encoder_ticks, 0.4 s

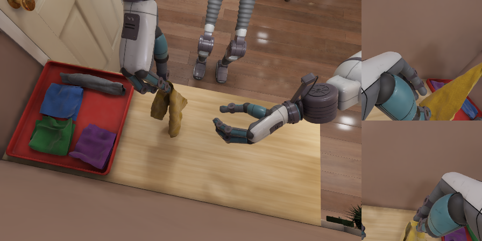R joints 137 60 -91 110 73 -71 79, 776 -235 356, 10 32 -94, 95 -31 0, 0, tips 19 51 154, 30 62 155, 4 59 154. L joints 115 42 -97 97 133 -15 23, 779 -63 209, -27 -86 -43, -95 30 0, 24, tips 21 -35 153, 29 -80 155, 6 -80 154. Torso joints 401. Base. Camera 980 -177 765, -29 -1 -96, -14 99 3
3603,2729,1010,3305,2876,1244,2950,0,19,51,154,30,62,155,4,59,154,3357,2531,942,3153,3560,1872,2311,24,21,-35,153,29,-80,155,6,-80,154,401,0,0,2048

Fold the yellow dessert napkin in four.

3617,2704,997,3330,2812,1147,3126,0,26,88,136,28,37,143,7,49,148,3329,2517,942,3151,3557,1929,2324,24,22,-35,153,29,-80,155,6,-81,155,402,0,0,2048
